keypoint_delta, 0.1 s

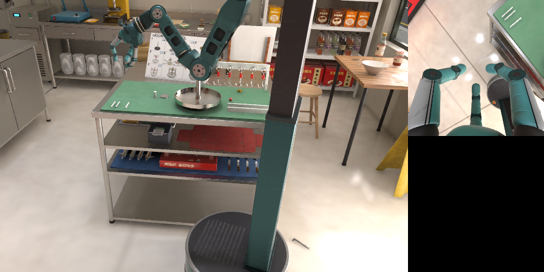R -320 407 1343, -39 91 11, 89 35 28, 45, tips 0 -31 152, 26 15 153, -27 15 152. Base. Camera 1558, 2 49 87, 100 -4 0

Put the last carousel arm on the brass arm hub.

R502499501504502501496499499i500500500m501500500 B480501463
